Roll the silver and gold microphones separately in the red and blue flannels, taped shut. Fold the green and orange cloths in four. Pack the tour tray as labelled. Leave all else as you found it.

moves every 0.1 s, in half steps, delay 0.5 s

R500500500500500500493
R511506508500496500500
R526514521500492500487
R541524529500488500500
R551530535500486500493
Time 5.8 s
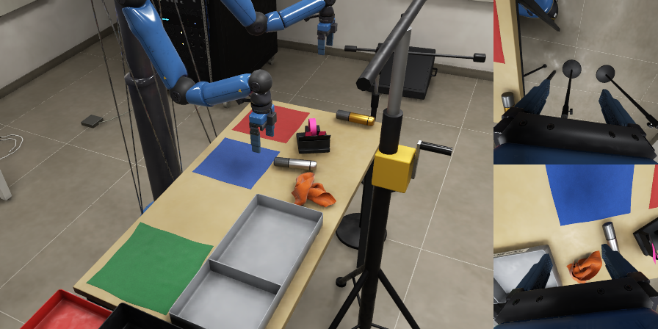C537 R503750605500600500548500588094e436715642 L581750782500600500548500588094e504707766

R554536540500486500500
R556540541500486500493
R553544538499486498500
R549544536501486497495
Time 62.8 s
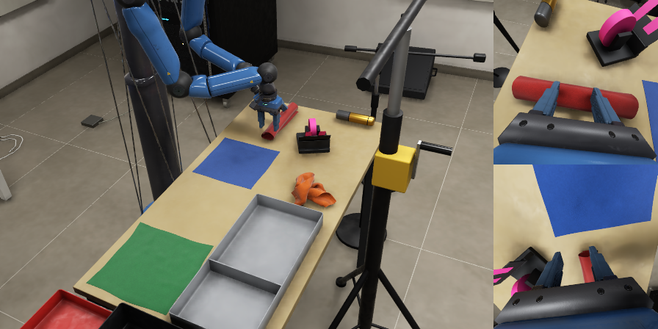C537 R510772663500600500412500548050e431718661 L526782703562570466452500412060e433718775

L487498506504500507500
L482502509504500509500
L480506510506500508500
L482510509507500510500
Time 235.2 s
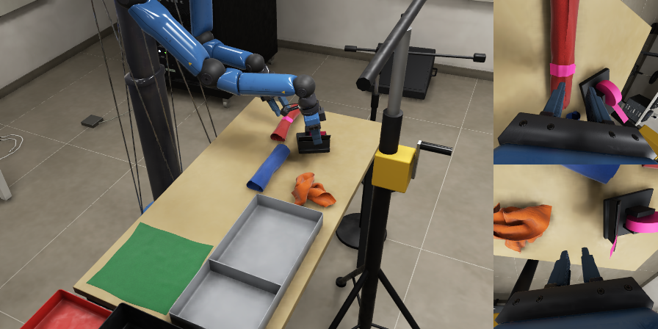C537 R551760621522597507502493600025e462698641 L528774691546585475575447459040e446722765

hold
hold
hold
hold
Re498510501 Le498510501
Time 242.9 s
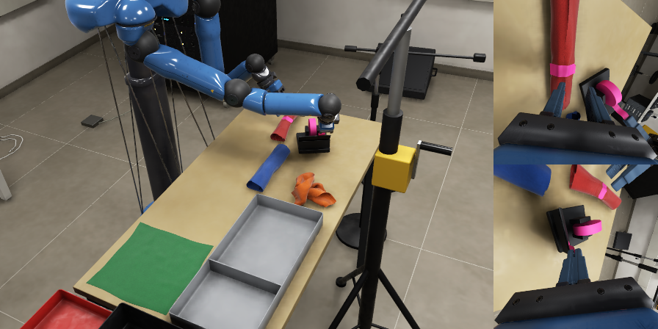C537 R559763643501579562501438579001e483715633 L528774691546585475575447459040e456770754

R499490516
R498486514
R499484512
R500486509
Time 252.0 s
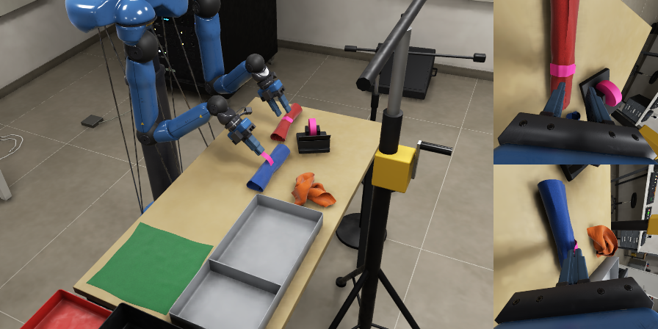C537 R501775626564568465560427467001e393769663 L528774691546585475575447459040e456770754

R498518501497500495500
R498516501
R498512501498500496500
R500506500
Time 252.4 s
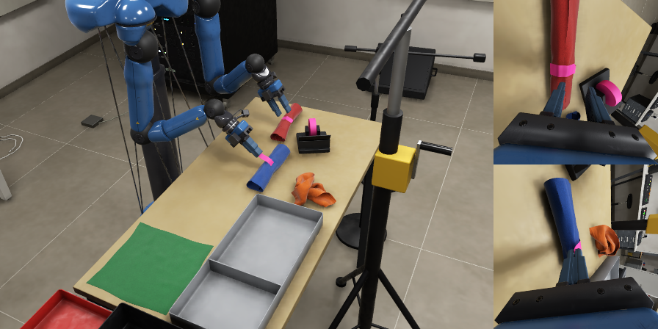C537 R499778628567565464557424469001e387769664 L528774691546585475575447459040e456770754

hold
hold
R500506500
R502514499499500498500
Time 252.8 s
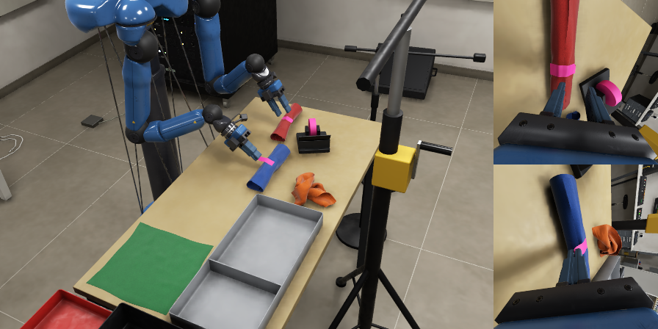C537 R499782628569562463555422470001e383768664 L527774691546585475575447459040e456770754

R504516498
R502516499499500498500
R504514498
R504512498
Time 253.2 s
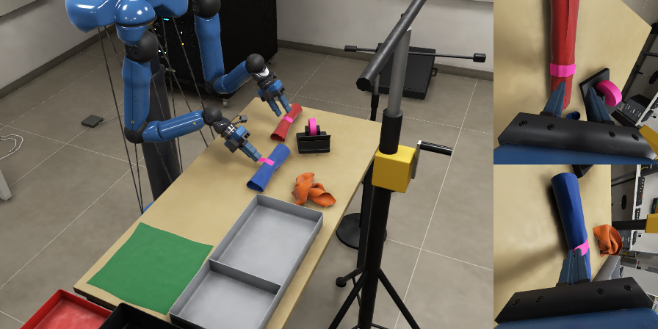C537 R499783628569561462554421470001e382767665 L528774691546585475575447459040e456770754

R505508497
R505506497
R505506497501500502500
R505504497502500504500
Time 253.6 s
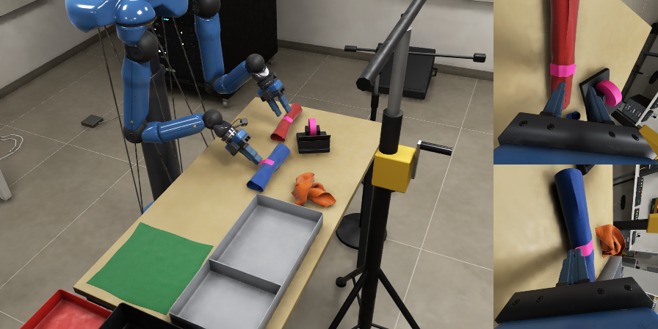C537 R499786628570560462553420471001e381767665 L528774691546585475575447459040e456770754

R504502498
hold
hold
R505496497501500502500
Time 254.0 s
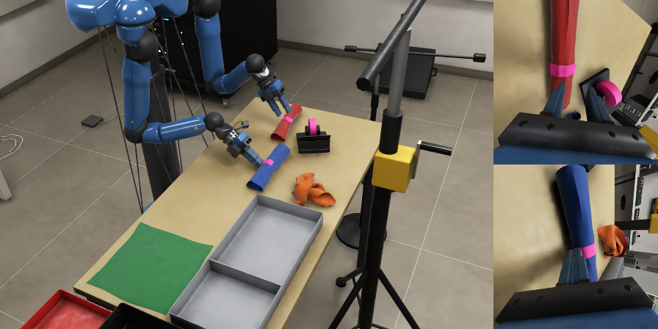C537 R500788627570560462553420471001e382767665 L528774691546585475575447459040e456770754

R509494496503500505500
R510494493503500505500
R512492492503500505500
R513492494503500505500
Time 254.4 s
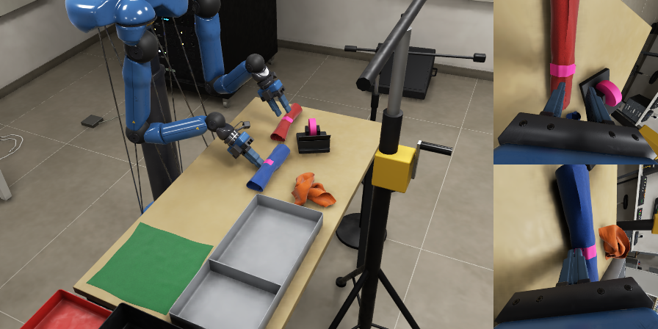C537 R501789627569562462554421470001e383768665 L528774691546585475575447459040e456770754

R511494495504500507500
R513496494504500507500
R513498494503500505500
R507500496502500504500
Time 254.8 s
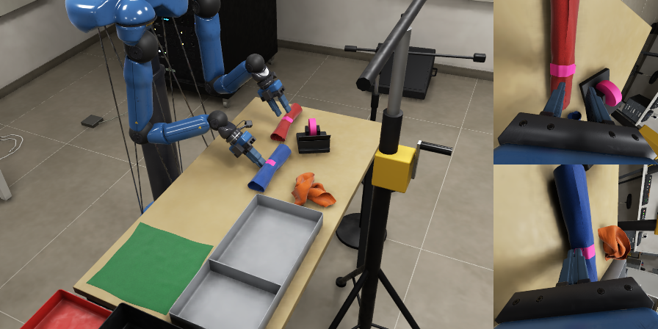C537 R503788626567565464557424469001e387768664 L528774691546585475575447459040e456770754

hold
hold
hold
R500500500500500500511
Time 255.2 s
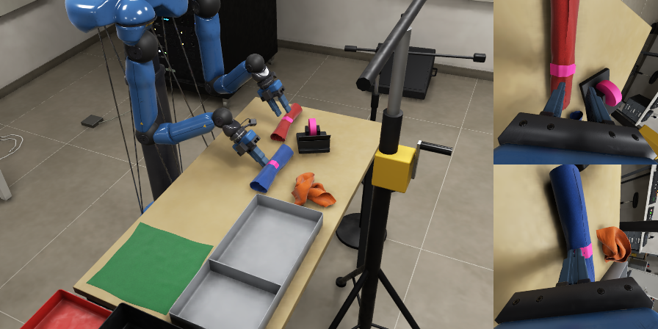C537 R506786624564569465560427467001e393769663 L527774691546585475575447459040e456770754

hold
hold
hold
hold
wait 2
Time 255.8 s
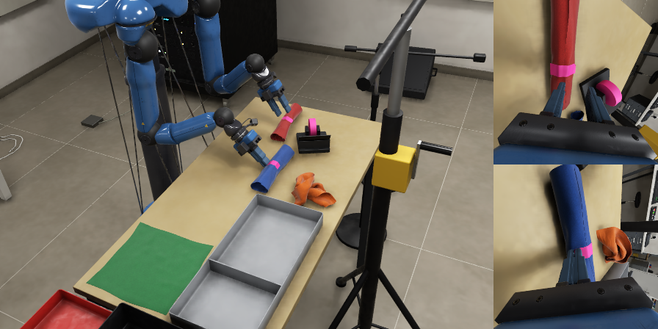C537 R506786624563569466561428467001e395770663 L527774691546585475575447459040e456770754

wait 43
R498502501500500500504
R496506502
R495506503500500500508
R496506502
R498504501500500500511
R498504501
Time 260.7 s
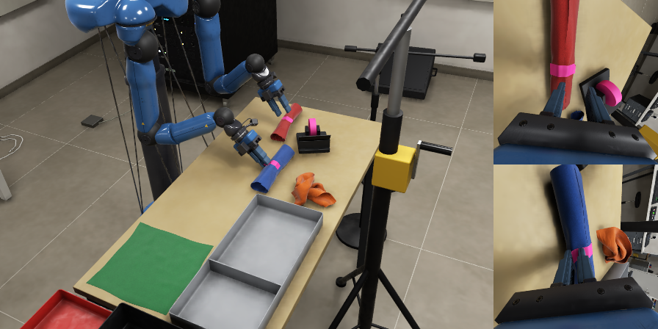C537 R506786624563569466561428467012e395770663 L528774691546585475575447459040e456770754

R496504502
hold
R497502499
hold
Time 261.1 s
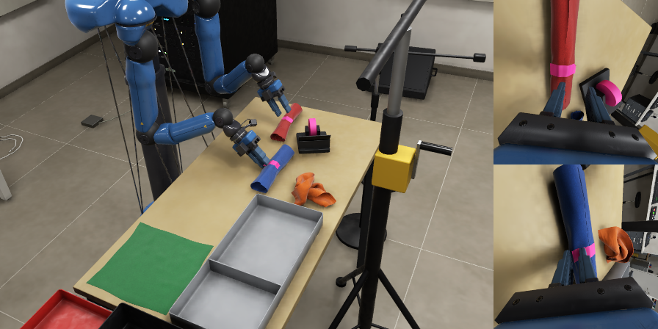C537 R505787625563569466561428467016e393769663 L527774691546585475575447459040e456770754

R500500500
hold
hold
hold
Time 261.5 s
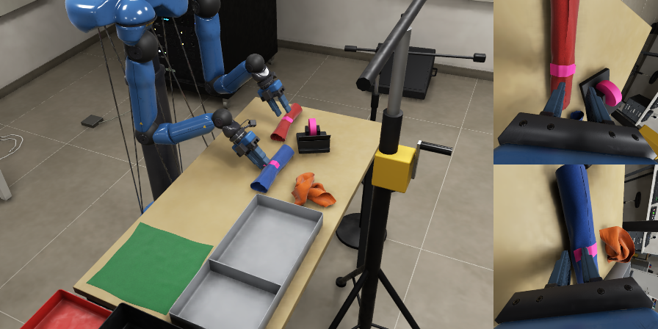C537 R504788625563569466561428467024e393769663 L527774691546585475575447459040e456770754

R497494504504500509500
R496488504509500518500
R496488504514500524500
R493492504517500529500
R493496504516500532500
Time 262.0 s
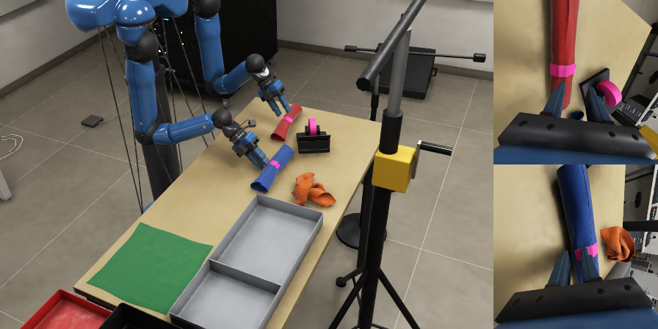C537 R504788625563569466561428467024e392769663 L527774691546585475575447459040e456770754

R493502504515500530500
R495506503513500522500
R495510503510500515500
R497510504506500513500
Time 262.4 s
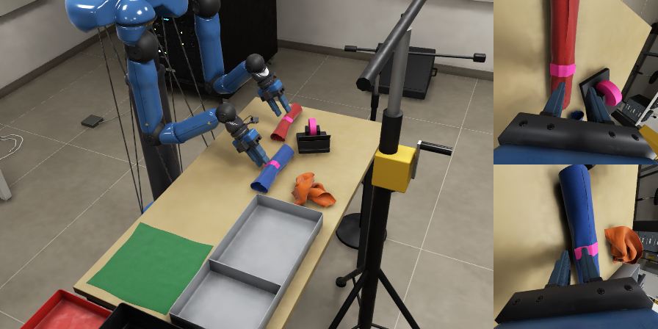C537 R503786626552580472571440462024e399770662 L527774691546585475575447459040e456770754

R498510501504500509500
R500510500504500507500
R502510499
R502506499502500504500
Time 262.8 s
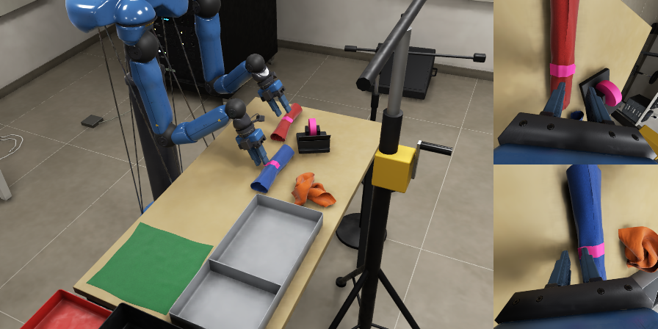C537 R502787626536592481580460456024e412770658 L528774691546585475575447459040e456770754

R502504499
R502504499
hold
hold
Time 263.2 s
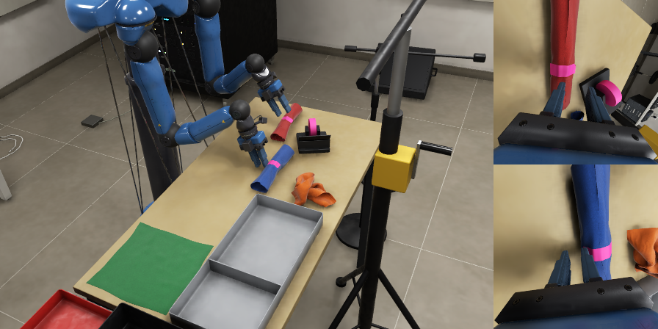C537 R502789627529594484583467455024e416769657 L527774691546585475575447459040e456770754

hold
R496500502
R489498505
R486490507
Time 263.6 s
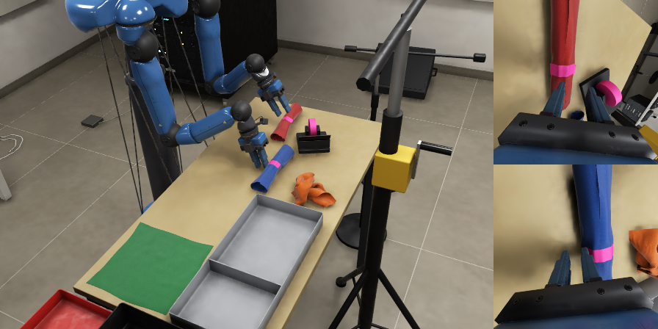C537 R502790627528595485583468455023e416769657 L527774691546585475575447459040e456770754

R484478508499500498500
R487464506498500496500
R494456505498500496500
R499468503
hold
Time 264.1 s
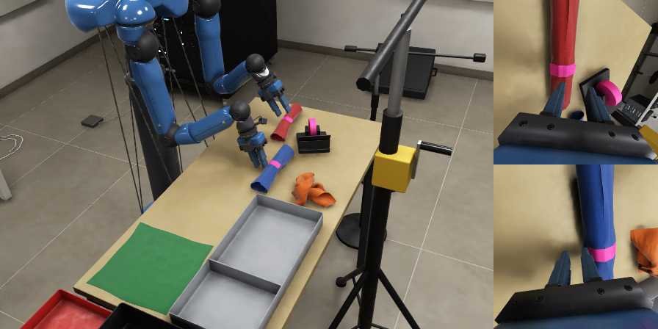C537 R500790627528595485583468455024e415769657 L528774691546585475575447459040e456770754

hold
hold
R498498501
R498494501 L500492500
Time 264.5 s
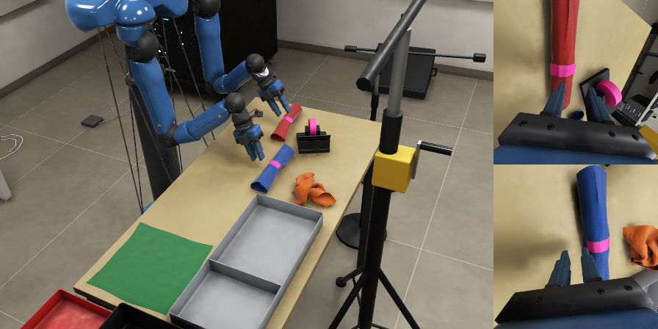C537 R498782629530594484583466455024e415769657 L527774691546585475575447459040e456770754

R500484500e500486500 L500482500e500486500
R500472500e500470500 L500472500e499470503
R500462500e498460501 L500464500e497460504
R500456500e502458499 L498456501e500458500
R500446500e506458499 L498446501e504458496
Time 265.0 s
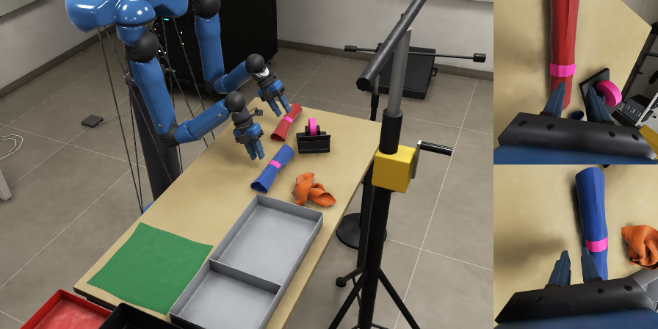C537 R498782629530594484583466455024e416769657 L528774691546585475575447459040e456770754

R500448500e506458499 L500448500e504460496
R500456500e502460499 L502456499e502460499
R500464500e498460501 L500462500e498460501
R500462500e498460501 L500462500e499460503
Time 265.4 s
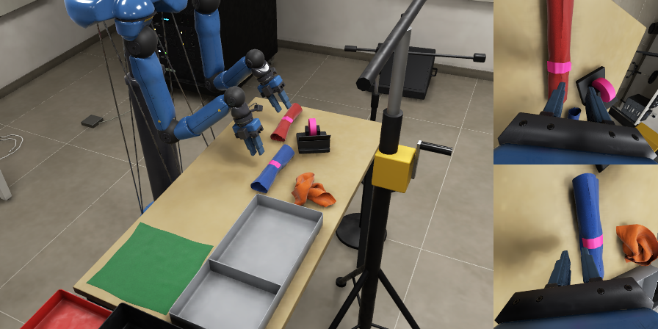C537 R498777629530594484583466455024e416764657 L528769691546585475575447459040e456765754

R498458501e500460500 L500460500e498460501
R500458500e500460500 L500458500e500460500
R500458500e500460500 L500458500e500460500
R500458500e500460500 L500458500e498460501
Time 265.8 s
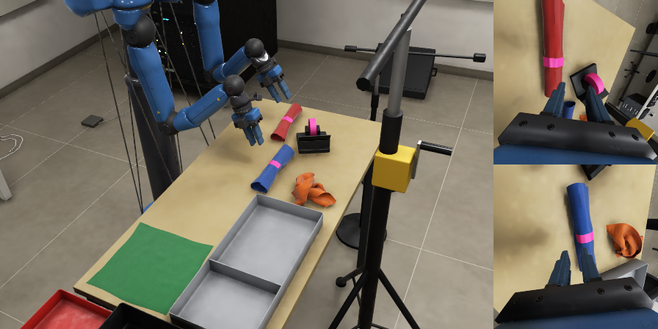C537 R498765629530594484583466455024e417754657 L528757691546585475575447459040e457755753

R500460500e500460500 L500460500e498460501
R500462500e498460501 L500462500e499460503
R500462500e498460501 L498462501e499460503
R500458500e500460500 L498458501e500460500
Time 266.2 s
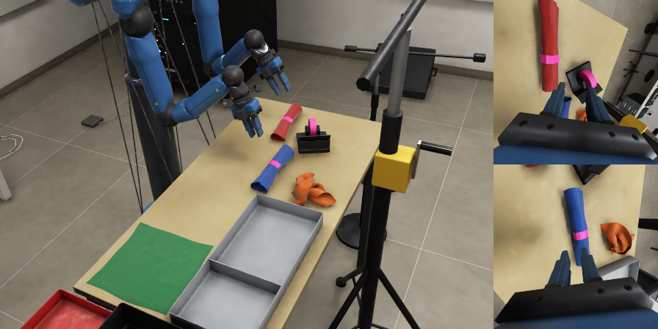C537 R498756629530594484583466455024e417745657 L528748691546585475575447459040e457746753

R500460500e500460500 L500458500e500460500
R500462500e498460501 L500460500e498460501
R498466501e495460503 L500466500e496460504
R498474501e492464502 L500476500e493464508
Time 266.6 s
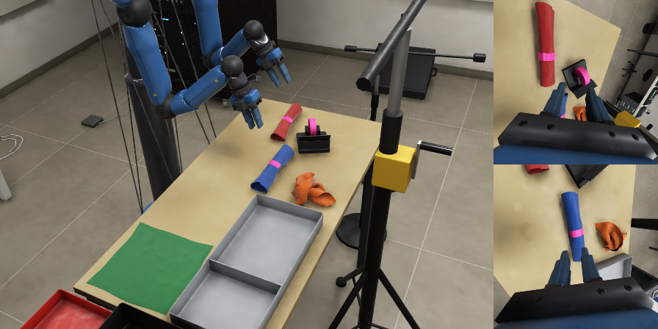C537 R498747629530594484583466455024e417736657 L528739691546585475575447459040e457737753

R500486500e496480502 L500488500e496480504
hold
L500498500
hold
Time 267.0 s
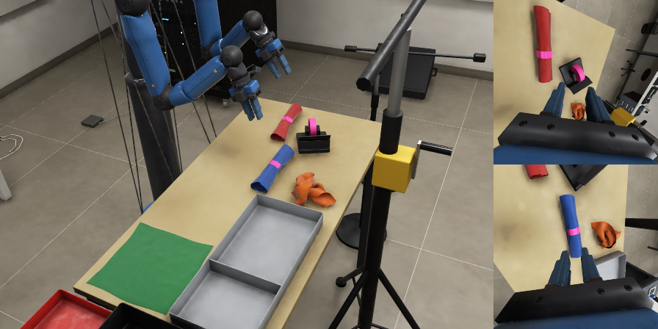C537 R498738629530594484583466455024e417727657 L527730691546585475575447459040e457728753

hold
hold
B500499500
B500495500
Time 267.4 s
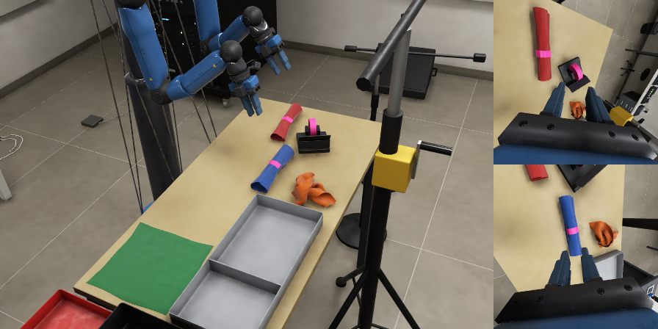C537 R498735629530594484583466455024e416722657 L527727691546585475575447459040e456723754

B500489500
B500483500
L496498493500500500500 B500478500
B500473500
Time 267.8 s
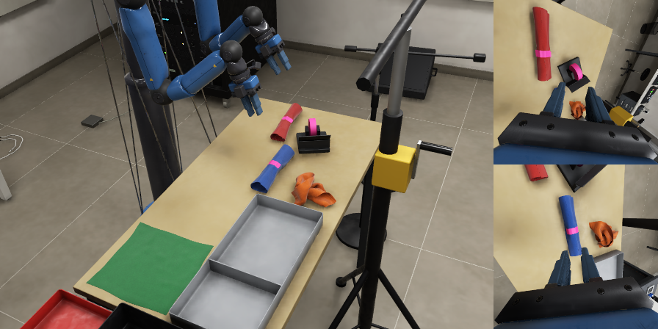C537 R498735629530594484583466455024e416722657 L528727691546585475575447459040e456723754

B500468500
B500463500
B500459500
B500456500
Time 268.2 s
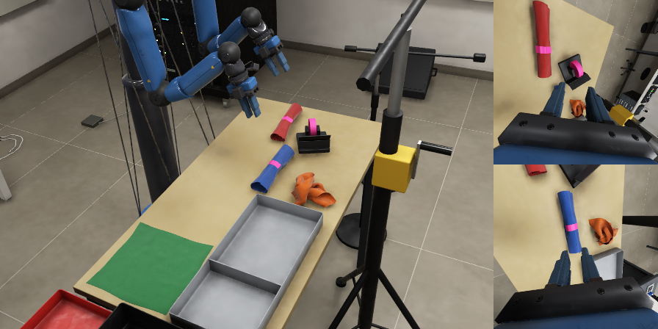C537 R496734624530594484583466455024e414722653 L525727687546585474575447459040e454723750

B500452500
B500449500
B500446500
B500444500
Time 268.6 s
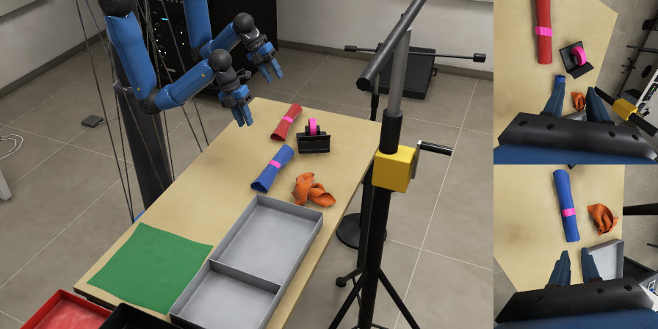C537 R488734611530594484583466455024e407722641 L518727673546585474575447459040e448723738

B500442500
B500442500
B500441500
B500441500
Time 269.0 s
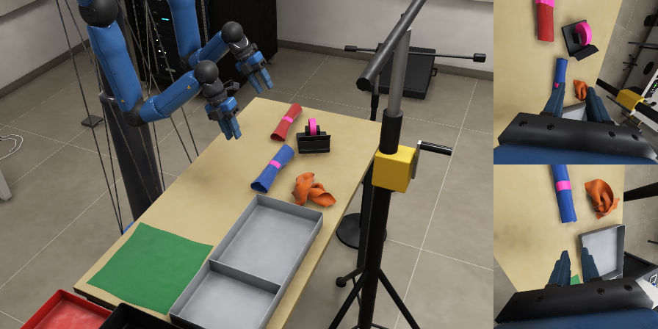C537 R478734591530594484583466455024e397722622 L507727654546585474575447459040e437723719

B500441500
B500442500
B500443500
B500446500
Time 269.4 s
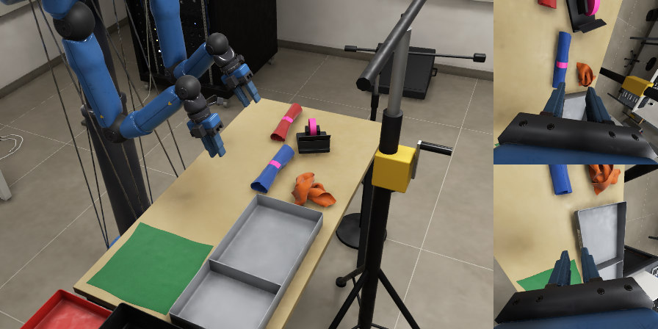C537 R465734568530594484583466455024e384722600 L495727631546585475575447459040e425723697

B500448500
B500451500
B500454500
B500458500
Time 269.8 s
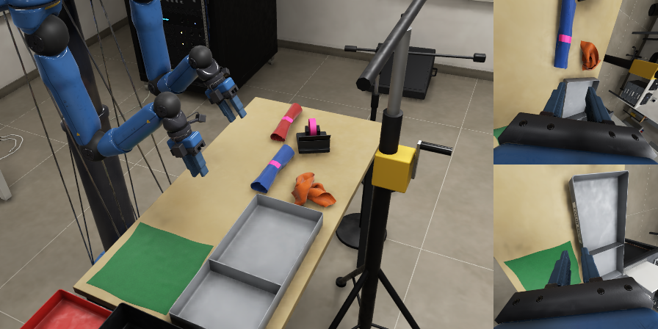C537 R453734545530594484583466455024e372722576 L482727608546585475575447459040e412723673

B500463501
B500467501
B500472500
B500477499
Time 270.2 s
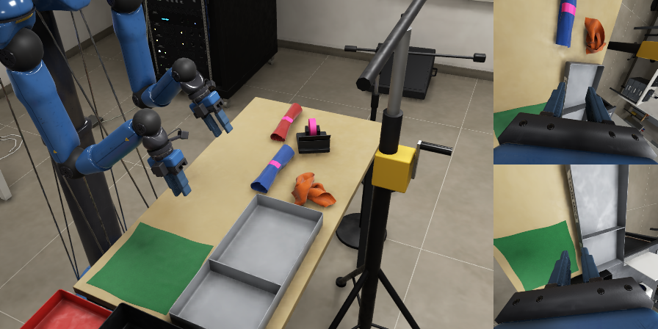C537 R442734525530594484583466455024e361722556 L471727587546585475575447459040e401723653

B500482500
B500487500
B500493500
hold
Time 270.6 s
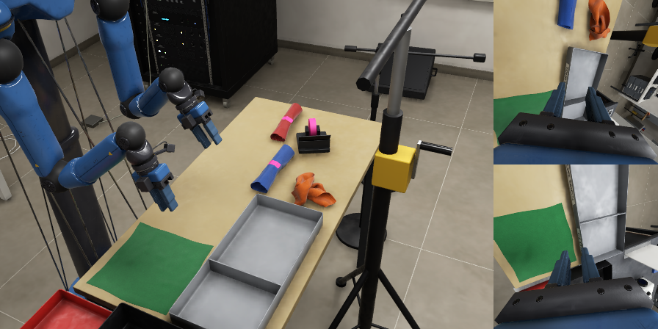C537 R435734512530594484583466455024e352722541 L464726575546585475575447459040e393723638

hold
R493508499501500502503 L491514496501500502500
R482520491501500502504 L480528483503500505500
R471530483502498504500 L470538472504500509500
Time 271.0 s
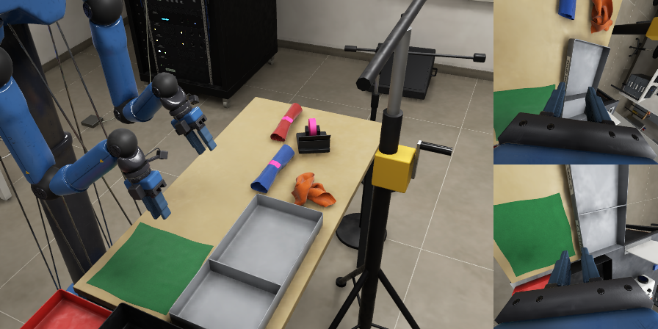C537 R430734504530594484583466455024e348722533 L460726567546585475575447459040e389723630

R467534479503498505500 L466546468504498509500
R465540479503500505500 L463554467505498511500
R463546480501500506503 L461560468504498513500
R462550481502498508500 L460564469505498515500
